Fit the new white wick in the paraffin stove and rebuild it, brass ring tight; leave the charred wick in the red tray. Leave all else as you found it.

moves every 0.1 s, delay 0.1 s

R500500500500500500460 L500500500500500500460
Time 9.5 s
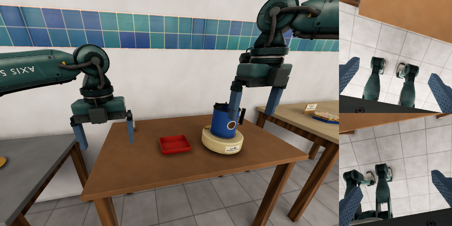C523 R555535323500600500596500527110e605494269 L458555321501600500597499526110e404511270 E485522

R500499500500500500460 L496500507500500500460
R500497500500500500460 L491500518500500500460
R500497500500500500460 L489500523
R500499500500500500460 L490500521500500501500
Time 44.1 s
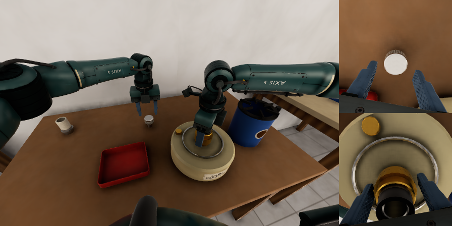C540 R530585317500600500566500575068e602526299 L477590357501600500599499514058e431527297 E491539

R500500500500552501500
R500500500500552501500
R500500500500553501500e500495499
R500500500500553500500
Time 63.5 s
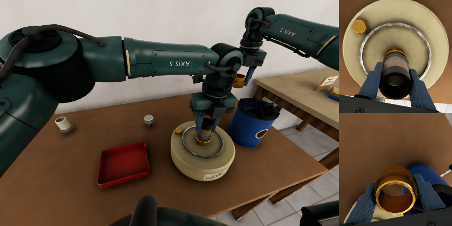C540 R572560370500600500599500485057e597519301 L530574318500600500599500514039e459514293 E491539

L500455500e502480492
L497461499e499483493
L491468498e492485495
L476485496e476489499
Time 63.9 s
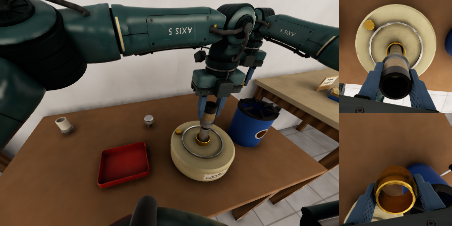C540 R572561370500600500599500485057e597519301 L529557318501600500599499515039e459507291 E491539

L463501494e461495503
L455512494e453500503
L452518493e451502501
L453522492e452506499
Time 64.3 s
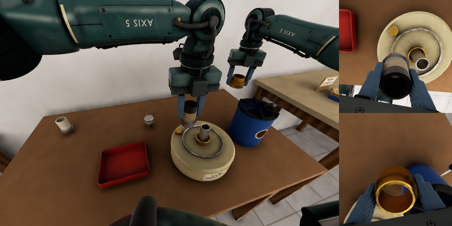C540 R572560370500600500599500485057e597519301 L512558316501600500599499514039e444504291 E491539

L453523493e454508497
L454523493e456509494
L453524493e457510491
L454523493e458510488
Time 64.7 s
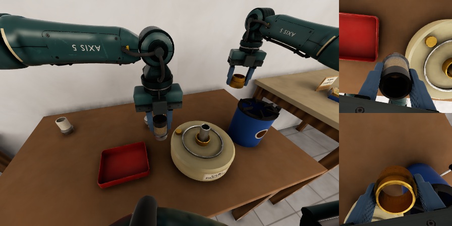C540 R572561370500600500599500485057e597519301 L492569313501600500599499514039e422507290 E491539

L454522493e460512486
L453523493e461514484
L455525493e463514482
L462529494e470515484
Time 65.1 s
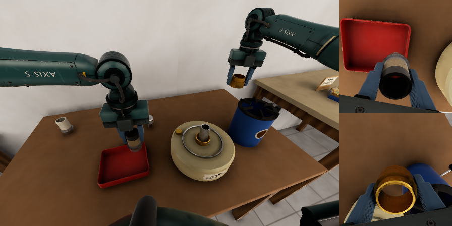C540 R572560370500600500599500485057e597519301 L469581309501600500599499514039e399514281 E491539

L471533496e480518490
L485532498e491518498
L495529499e499513503
L499522500e502509504
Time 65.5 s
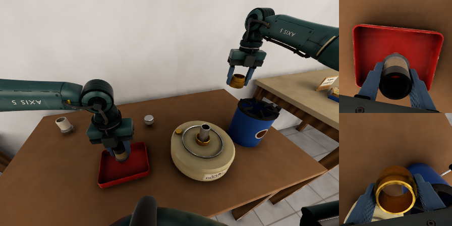C540 R572560370500600500599500485057e597519301 L461595308500600499599500514039e393521279 E491539

L500514501e503508504
L500506500e502504502
Le500500500
hold
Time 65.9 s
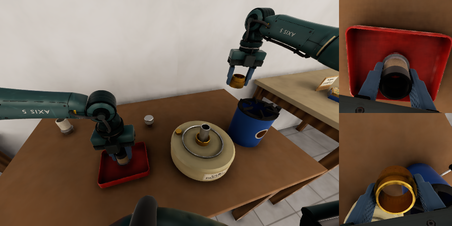C540 R572561370500600500599500485057e597519301 L460599308500600500599500514039e394523280 E491539

hold
L500501500
L500508500500500500517
hold
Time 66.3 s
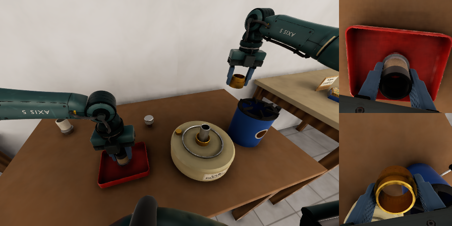C540 R572561370500600500599500485057e597519301 L460599308500600500599500514039e394523280 E491539

hold
hold
hold
hold
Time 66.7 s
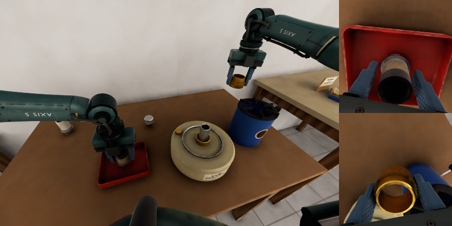C540 R572561370500600500599500485057e597519301 L460601308500600500599500514056e394524280 E491539

L500498501
L500497500
L500494500
L500485500500499500500
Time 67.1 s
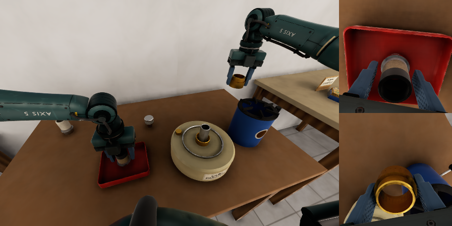C540 R572561370500600500599500485057e597519301 L460600308500600500599500514056e394524280 E491539

L499475500500497500500
L496471501500496500500e497484492
L490473504500495500511e494485489
L476481512500494500500
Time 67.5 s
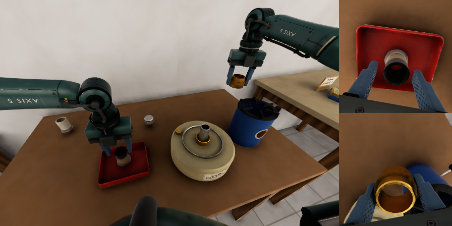C540 R572561370500600500599500485057e597519301 L459589309500600500598500519056e393519278 E491539

L463491519500494500500
L456497523500494500500
L454500524500494500500
L453501525500494500500
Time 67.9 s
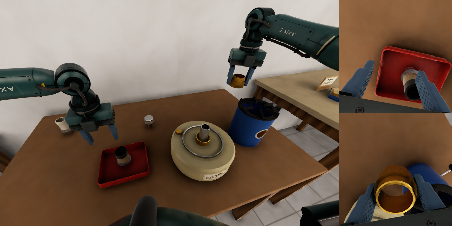C540 R572560370500600500599500485057e597519301 L440585319501600500596499529067e384520269 E491539

L454501525500494500500e491504490
L454501524500494500500e493503492
L453500525500494500500e495504495
L453501524500494500500e497506498
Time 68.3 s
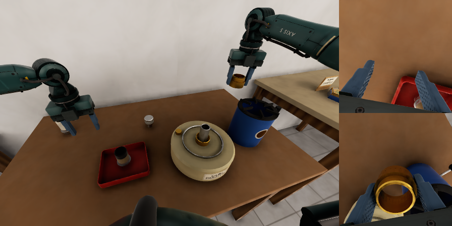C540 R572560370500600500599500485057e597519301 L422586329501600500593499537067e381522266 E491539

L454501524501494500500e500503501
L454501525501494500500e503504506
L455500526500494500500
L455501525500494501500
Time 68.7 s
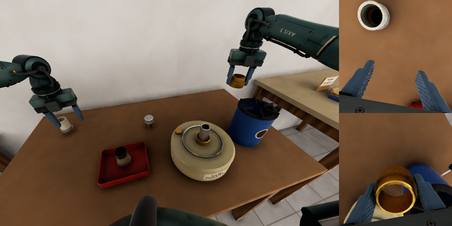C540 R572560370500600500599500485057e597519301 L401586340502600500589498545067e381524266 E491539

L456501523501494501500
L466502518501495500500
L477504514500497500500
L489503508
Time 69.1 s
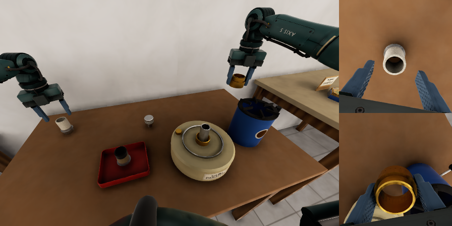C540 R572560370500600500599500485057e597519301 L384587349502600500585498552067e385527272 E491539

L497501502
hold
hold
L504507497500499501487
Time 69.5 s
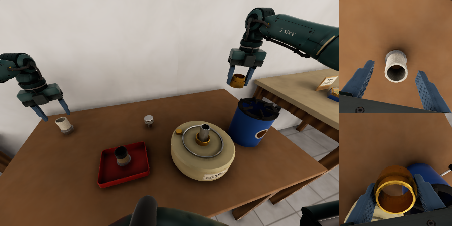C540 R572560370500600500599500485057e597519301 L382587350501600500585499552067e387528275 E491539

L508514494
L506522496
L502525499
L500522500
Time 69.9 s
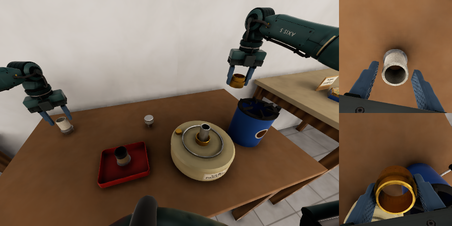C540 R572560370500600500599500485057e597519301 L385594348500600500585500553054e385530273 E491539

L500515500
L500507500
hold
hold
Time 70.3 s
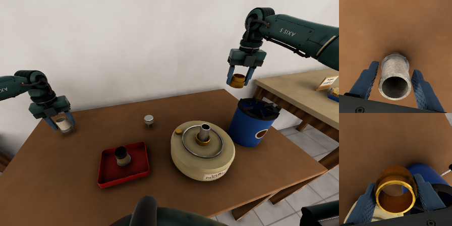C540 R572560370500600500599500485057e597519301 L385600348500600500585500553054e385533274 E491539

L500500500500500500460
L500500500500500500460
L500500500500500500460
L500500500500500500460
L500500500500500500490
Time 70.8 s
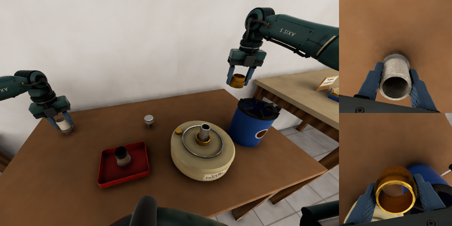C540 R572560370500600500599500485057e597519301 L385600348500600500585500553039e385533274 E491539

L500500500500500500490
L500500500500500500490
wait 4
L503488499
L508476498
L523473495
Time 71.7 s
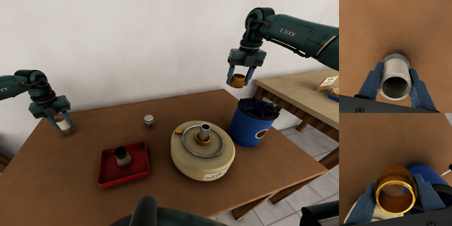C540 R572560370500600500599500485057e597519301 L385598348500600500585500553039e385532273 E491539

L539478492e499483496
L547482491
L551485490
L552486490
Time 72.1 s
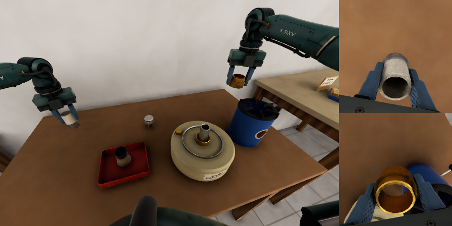C540 R572561370500600500599500485057e597519301 L400588345500600500585500553039e385525271 E491539

L553486489
L552487489
L552487490e515487511
L552486490500500500500e518485512
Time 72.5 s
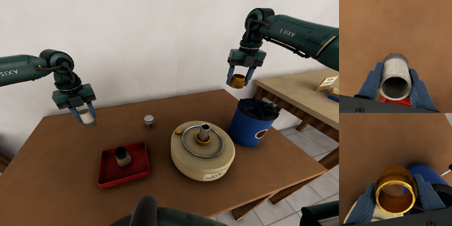C540 R572561370500600500599500485057e597519301 L424582340500600500585500553039e388521274 E491539

L552487489e519488513
L552487489e521489514
L551487490e524489515
L552486490e527488515
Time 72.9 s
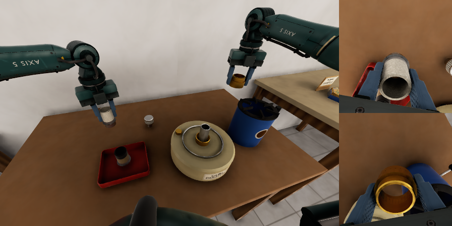C540 R572560370500600500599500485057e597519301 L447576335500600500585500553039e397515279 E491539

L552487490
L552487490500501500500
L552486490
L553486489
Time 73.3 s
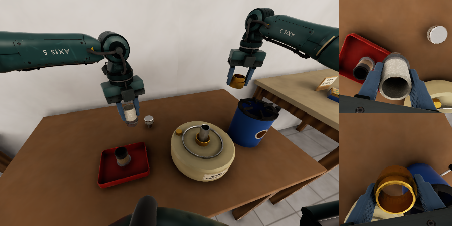C540 R572561370500600500599500485057e597519301 L470571331500600500585500553039e410511286 E491539

L552487489
L553487490e542489507
L552487490
L553486489
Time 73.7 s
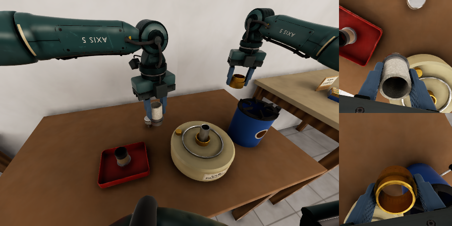C540 R572561370500600500599500485057e597519301 L493565326500600500585500553039e427506290 E491539

L552487489
L552490490
L550494490
L541499492
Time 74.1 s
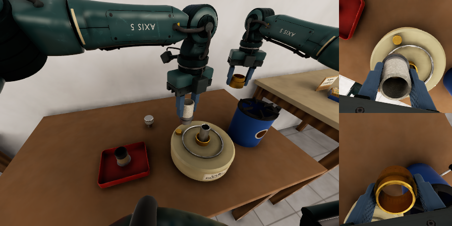C540 R572561370500600500599500485057e597519301 L517559321500600500585500553039e448505291 E491539

L528502494
L514502497
L504501499
hold
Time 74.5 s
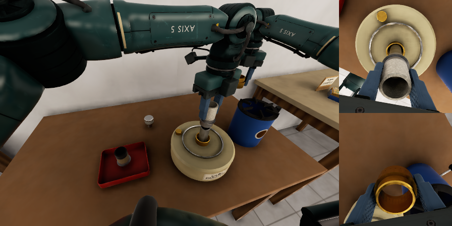C540 R572561370500600500599500485057e597519301 L530559319500600500585500553039e460506290 E491539

hold
L500505500
L500510500
L500512500
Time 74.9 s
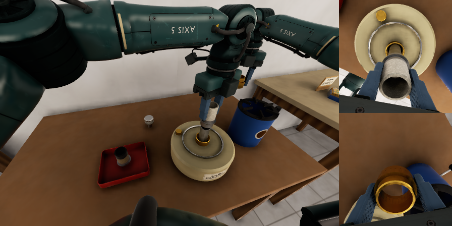C540 R572561370500600500599500485057e597519301 L530560319500600500585500553039e460506290 E491539

L499512500
L500516500
L500523500e500507503
L500529501e500508503
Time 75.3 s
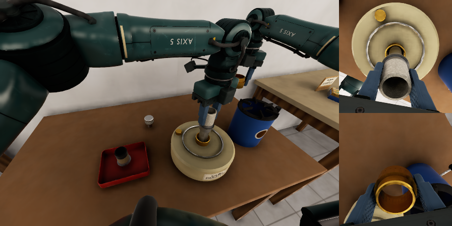C540 R572560370500600500599500485057e597519301 L530565319500600500585500553039e460509291 E491539

L500531501
L501526500
L501520501
L500517501
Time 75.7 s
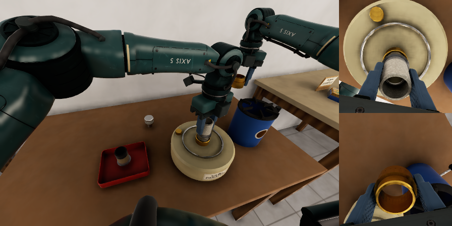C540 R572560370500600500599500485057e597519301 L530576319500600500585500553039e460512293 E491539

L500515501
L501510501
hold
hold
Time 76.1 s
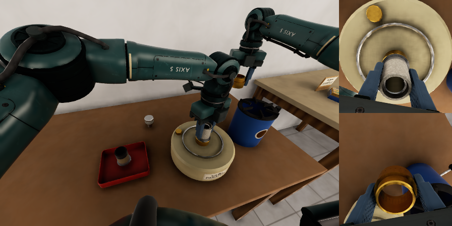C540 R572560370500600500599500485057e598519301 L530580319500600500585500553039e460514294 E491539

L501504501500500500517
L501502501
L500498500
L499495499
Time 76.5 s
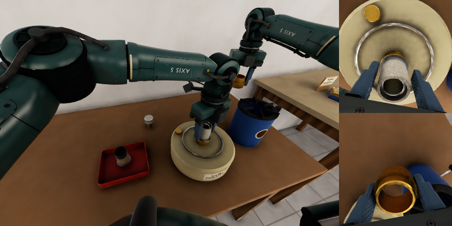C540 R572561370500600500599500485057e597519301 L530580319500600500585500553056e460514293 E491539

L500496500
L500496500
L500490500
L500481500
